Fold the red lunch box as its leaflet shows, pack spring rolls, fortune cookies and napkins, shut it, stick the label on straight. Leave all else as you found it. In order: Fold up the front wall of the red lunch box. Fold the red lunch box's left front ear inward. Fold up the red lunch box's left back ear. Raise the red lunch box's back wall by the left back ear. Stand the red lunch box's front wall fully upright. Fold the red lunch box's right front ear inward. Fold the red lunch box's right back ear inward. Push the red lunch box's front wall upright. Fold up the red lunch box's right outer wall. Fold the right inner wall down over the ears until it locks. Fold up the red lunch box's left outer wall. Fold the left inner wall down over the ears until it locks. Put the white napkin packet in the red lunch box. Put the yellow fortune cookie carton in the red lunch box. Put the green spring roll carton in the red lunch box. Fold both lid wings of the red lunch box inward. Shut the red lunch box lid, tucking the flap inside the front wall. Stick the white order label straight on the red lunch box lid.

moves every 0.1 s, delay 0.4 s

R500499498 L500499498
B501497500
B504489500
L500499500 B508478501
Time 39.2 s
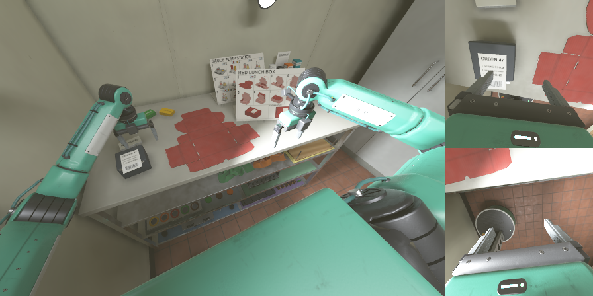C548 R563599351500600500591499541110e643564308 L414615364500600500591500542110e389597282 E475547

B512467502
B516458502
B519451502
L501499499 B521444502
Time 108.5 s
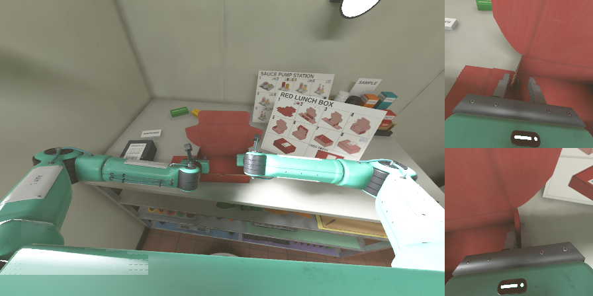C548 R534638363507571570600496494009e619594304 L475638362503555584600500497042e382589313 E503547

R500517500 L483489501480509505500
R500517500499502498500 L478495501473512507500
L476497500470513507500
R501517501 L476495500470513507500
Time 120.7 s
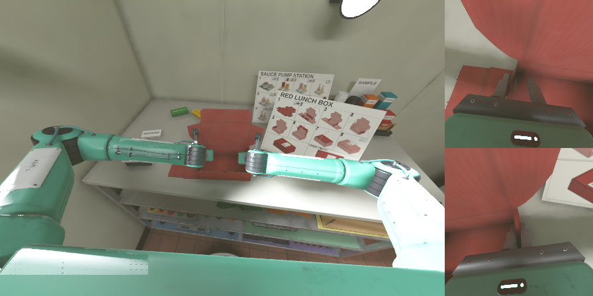C547 R535639366507570571600497494009e620594304 L478637368500574567600503496042e388576322 E503547

L461496488469510504500
L460497488468510503500
L458503489469507500500
L457510492472501498500
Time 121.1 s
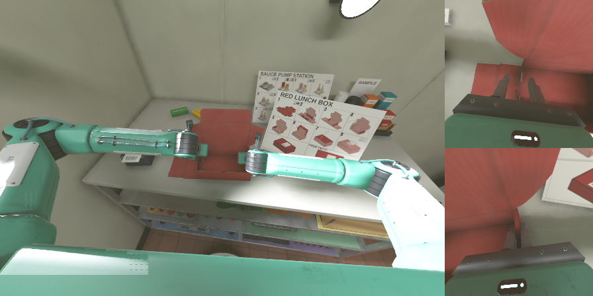C547 R535639367507570571600497494009e620594304 L472628363501584554599505490042e382567320 E503547

L461524499482491495500
L468535504492484494500e486514484
L481536504498487496500e492512490
L491531502500493498500
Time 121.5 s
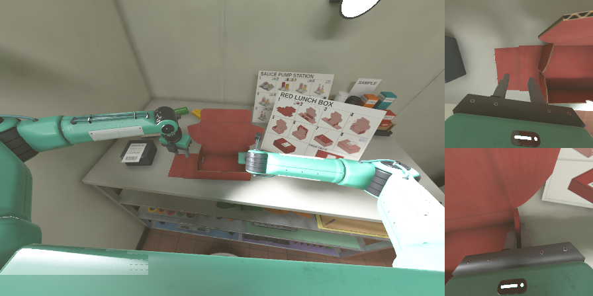C547 R535639367507570571600497494009e620594304 L454629358503599511597499477042e371561312 E503547

L498524501
L501516500
L504507500
L506503500
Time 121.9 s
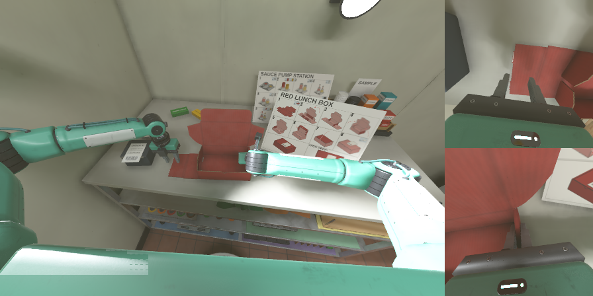C547 R536639367507570571600497494009e621594304 L443642359510600500599490494042e366566305 E503547

L509503500
L511503499
L511502499
L509501499
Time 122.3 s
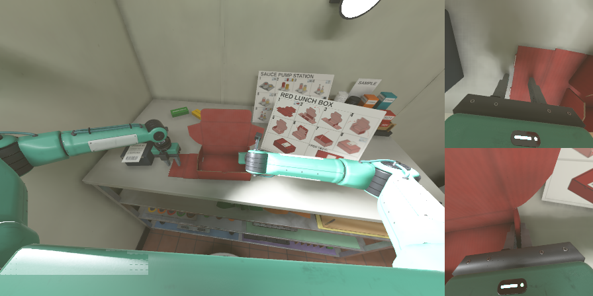C547 R536639367507570571600497494009e621594305 L443648359509600500599491495043e366569305 E503547

L507499499
L508495499
L509490499
L510486499
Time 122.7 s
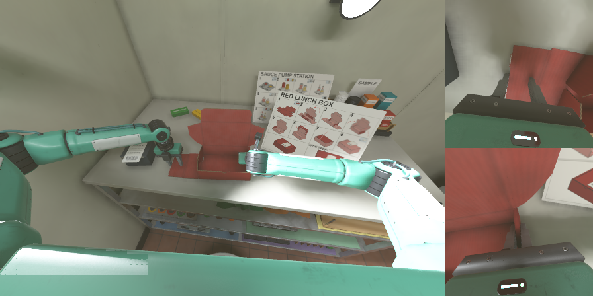C547 R536639367507570571600496494009e621594304 L445648359508600500600492496043e368569307 E503547

L514483499
L519480499
L526479499
L527481498e512493512
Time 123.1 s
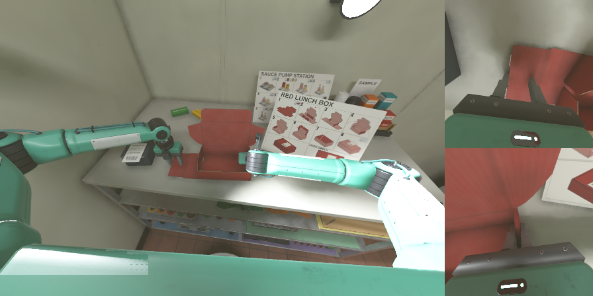C547 R536639367507570571600496494009e621594304 L446645359508600500600492496044e368568307 E503547

L509489499500501499500
L481498500500501502500
L458500501500501504500
L451500501500500505500
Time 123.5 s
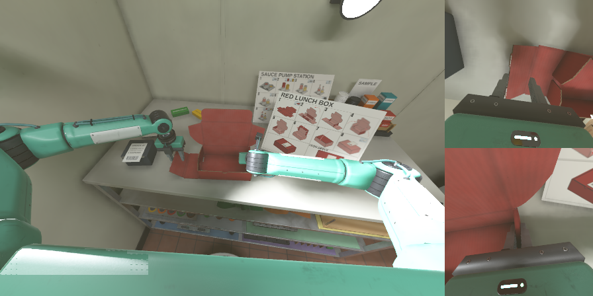C547 R536639367507570571600496494009e622594304 L450636359507600500600493496044e370566309 E503547

L462511501500500506500
L477523501501500506500e498504497
L490525501e502504502
L498520501500500502500e504507504
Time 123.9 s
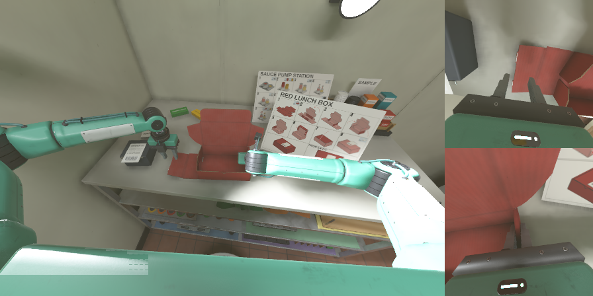C547 R535639366507570571600497494009e621594304 L439634359502600500600498495042e366563306 E503547

L501511500e503505503
hold
hold
hold
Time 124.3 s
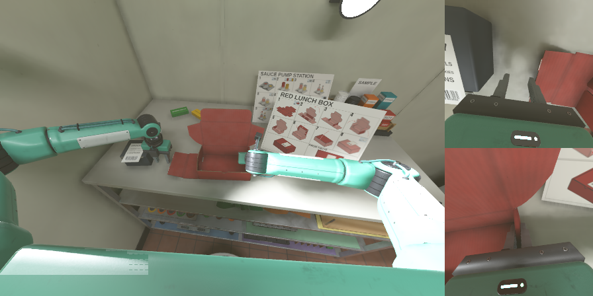C547 R535638366507570571600497494009e621593304 L430643360496600501600504495042e363564303 E503547

L506499500500500498500
L511498500500500497500
L513493500500500496500
L515488501500500495500
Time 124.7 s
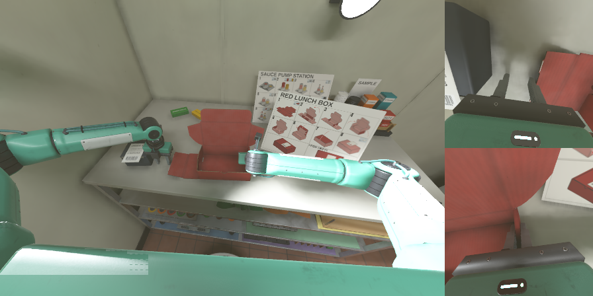C547 R536639367507570571600497494009e621594304 L430645360495600500600505495042e364565303 E503547

L520483502
L525481504500501498500
L533485505500500498500
L538491505500500497500
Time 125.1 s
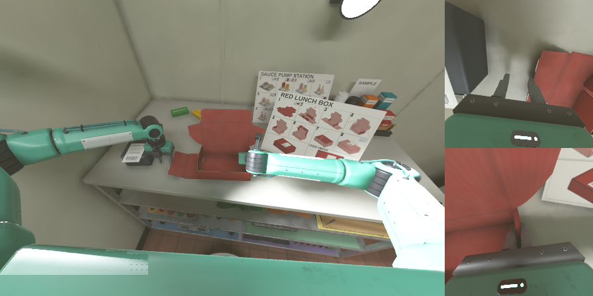C547 R536639367507570571600496494009e621594304 L434643360499600500600501496041e364565304 E503547

L536503502500500494500e516505515
L533513500500500490500e509508508
L526522499500499489500
L519526499500500491500
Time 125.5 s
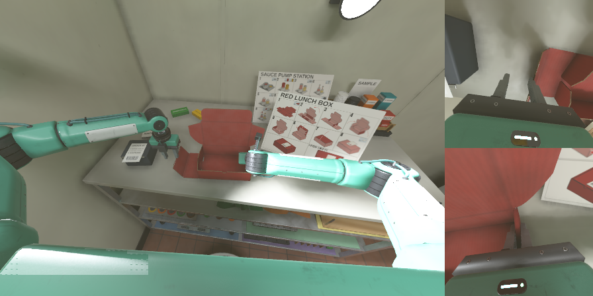C547 R536639367508570571600496493009e621594305 L444636361503600500600497495042e367564308 E503547

L512524499500500494500
L506519499
L504510499
L504505499
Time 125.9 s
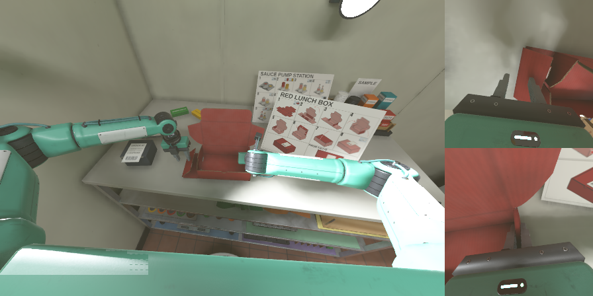C547 R536639366507570571600496493009e620594305 L458643361517598500598483495042e372569312 E503547

L507504499
L511503499
L513503499
L511502499500500498500
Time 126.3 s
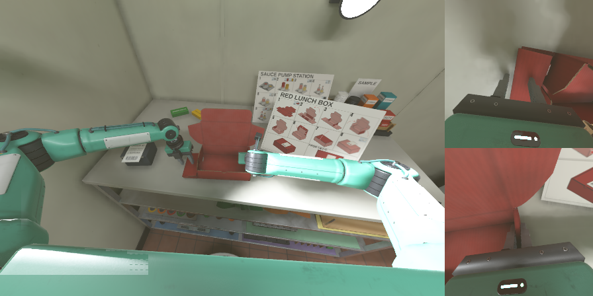C547 R536639367508570571600496493009e621594305 L459647361519598500598481495042e373571312 E503547

L507500500500500495500
L507497500499500490500
L507493499499500485500
L508488499500500480500
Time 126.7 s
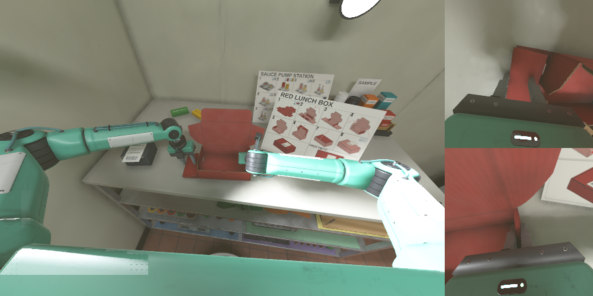C547 R536639367508570571600496493009e621594305 L462647361518598500598482495043e375572314 E503547

L509483499499500477500
L510480499499500475500
L514477499500500475500e487510482
L517476499500500477500e491507487
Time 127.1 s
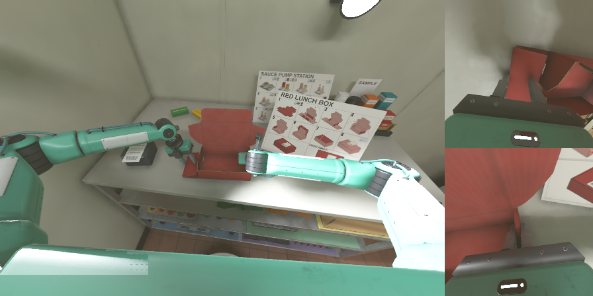C547 R536639366508570571600496493009e621594304 L462645361532595498595468496044e372573310 E503547

L520478500500500485500
L522483500
L524489501503499505500
L522496502507497514500
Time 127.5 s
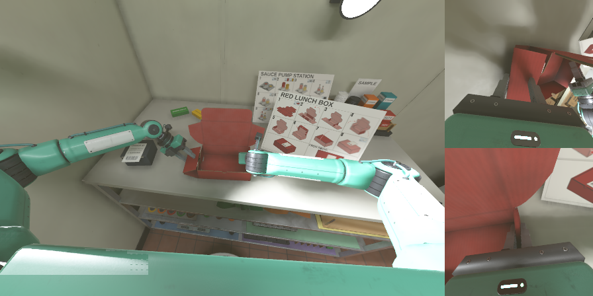C547 R536639366507570571600496493009e621594304 L465636361562579498579438496042e364577301 E503547

L517501503510496518500
L511504505513496519500
L508504506514496519500
L507504507515495519500
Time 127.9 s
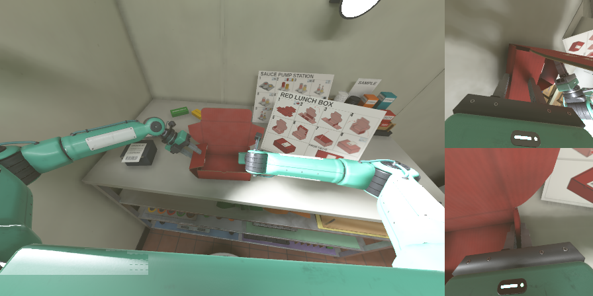C547 R536639366508570571600496493009e621594304 L474630361563577500577437495042e366576303 E503547

L504506508517495518500
L502507508518495517500
L501508509518495516500
L501509509519495515500e523504516
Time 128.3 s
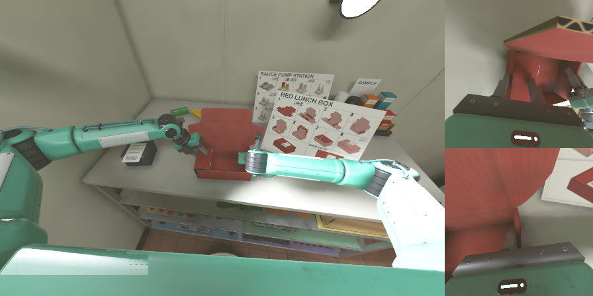C547 R536639367508570571600496493009e620594305 L478632363536591522593466491042e375569314 E503547

L499511509519495512500e521506513
L497514509518496510500
L496512508515497507500
L497507506510498504500
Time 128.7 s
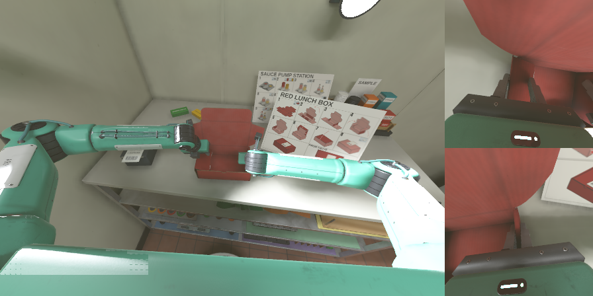C547 R536639367508570571600496493009e620594305 L479635366515588545599488492042e381569319 E503547

L498503503505499502500
hold
hold
L496500502501501501466
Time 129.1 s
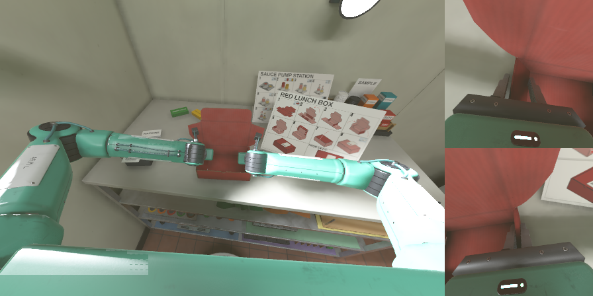C547 R535639366508570571600496493009e620594305 L479639369502576565600501496042e388573323 E503547

L492499503502501502500
hold
hold
L498500502
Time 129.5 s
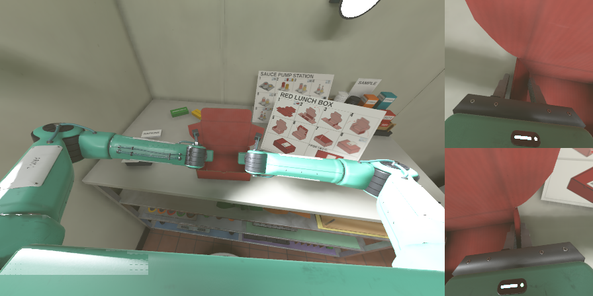C547 R535639366508570571600496493009e620594305 L478640369501574567600503496040e389574323 E503547

hold
hold
L498499502501498503490
hold
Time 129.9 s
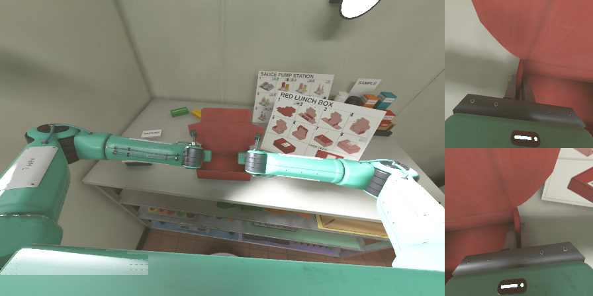C547 R535639366508570571600496493009e620594305 L477639370503573568600502494012e387574322 E503547

L499499502501499503497
L499500502501498503500
hold
hold
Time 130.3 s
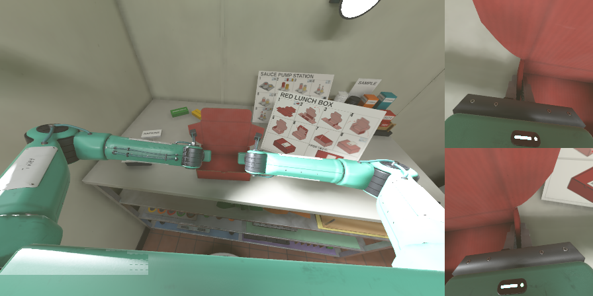C547 R536639366508570571600496493009e620594305 L477639370503573568600502494009e386574321 E503547

L500499502501498503497
hold
hold
L500500502
